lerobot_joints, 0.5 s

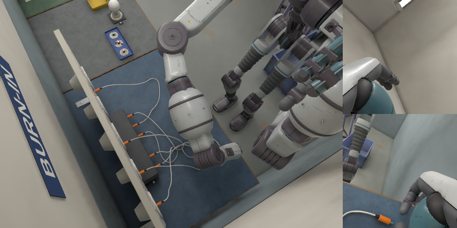R joints 103 0 -104 73 123 -72 -94, 558 252 847, -1 1 -100, -92 39 1, 7, tips 24 39 133, 26 78 135, 9 54 93. L joints 93 15 5 128 18 -87 6, 641 270 1645, 96 -6 -27, -27 2 -96, 119, tips 21 14 152, 30 -130 154, 6 -130 154. Torso joints 481. Base. Camera 912 284 2021, -23 -27 -94, -79 62 2
{"right_j1.pos": 102.6, "right_j2.pos": -0.2, "right_j3.pos": -103.5, "right_j4.pos": 72.6, "right_j5.pos": 123.2, "right_j6.pos": -72.5, "right_j7.pos": -93.8, "right_grip.pos": 6, "right_thumb_x.pos": 23.9, "right_thumb_y.pos": 38.9, "right_thumb_z.pos": 133.1, "right_index_x.pos": 26.4, "right_index_y.pos": 78.1, "right_index_z.pos": 135.3, "right_middle_x.pos": 8.7, "right_middle_y.pos": 54.2, "right_middle_z.pos": 92.7, "left_j1.pos": 93.2, "left_j2.pos": 15.1, "left_j3.pos": 5.1, "left_j4.pos": 128.3, "left_j5.pos": 18.2, "left_j6.pos": -86.7, "left_j7.pos": 6.3, "left_grip.pos": 100, "left_thumb_x.pos": 21.4, "left_thumb_y.pos": 13.6, "left_thumb_z.pos": 151.9, "left_index_x.pos": 30.0, "left_index_y.pos": -129.7, "left_index_z.pos": 153.6, "left_middle_x.pos": 5.8, "left_middle_y.pos": -130.2, "left_middle_z.pos": 154.5, "t1.pos": 480.7, "forward.pos": 0.0, "left.pos": 0.0, "turn_left.pos": 0.0}

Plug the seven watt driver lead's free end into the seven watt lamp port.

{"right_j1.pos": 102.4, "right_j2.pos": 1.0, "right_j3.pos": -103.6, "right_j4.pos": 74.4, "right_j5.pos": 122.6, "right_j6.pos": -71.6, "right_j7.pos": -92.9, "right_grip.pos": 6, "right_thumb_x.pos": 23.9, "right_thumb_y.pos": 38.8, "right_thumb_z.pos": 133.1, "right_index_x.pos": 26.2, "right_index_y.pos": 78.0, "right_index_z.pos": 134.7, "right_middle_x.pos": 8.7, "right_middle_y.pos": 54.2, "right_middle_z.pos": 92.7, "left_j1.pos": 93.2, "left_j2.pos": 15.1, "left_j3.pos": 5.0, "left_j4.pos": 128.3, "left_j5.pos": 18.2, "left_j6.pos": -86.7, "left_j7.pos": 6.3, "left_grip.pos": 100, "left_thumb_x.pos": 21.4, "left_thumb_y.pos": 13.5, "left_thumb_z.pos": 151.9, "left_index_x.pos": 30.0, "left_index_y.pos": -129.6, "left_index_z.pos": 153.6, "left_middle_x.pos": 5.8, "left_middle_y.pos": -130.1, "left_middle_z.pos": 154.5, "t1.pos": 480.7, "forward.pos": 0.1, "left.pos": 0.0, "turn_left.pos": 0.0}
